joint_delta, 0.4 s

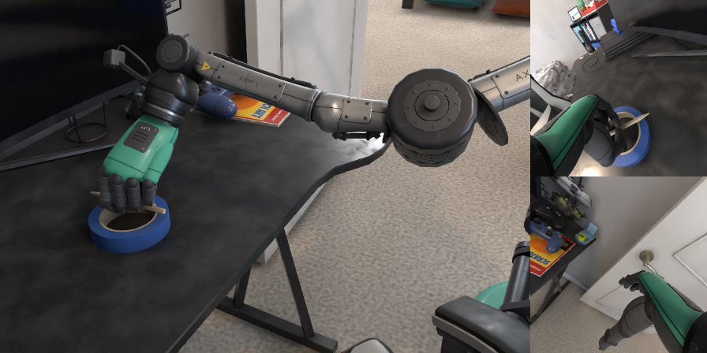R joints 71 41 -32 104 46 -98 34, 602 -221 214, 0 0 -100, 100 0 0, 96, tips 15 -12 123, 21 106 124, 4 106 125, -13 107 122, -28 104 102. L joints 68 35 -30 53 7 -90 95, 666 510 35, 19 1 -98, 8 -100 0, 0, tips 18 -35 106, 19 -53 108, 7 -44 67, -10 -41 60, -22 -40 54. Torso joints 162. Camera 181 949 476, 43 -73 -54, -87 -49 -2

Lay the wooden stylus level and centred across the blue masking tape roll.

L500495499479497519501500t500497499i501504498m500500500r500500500l501499499
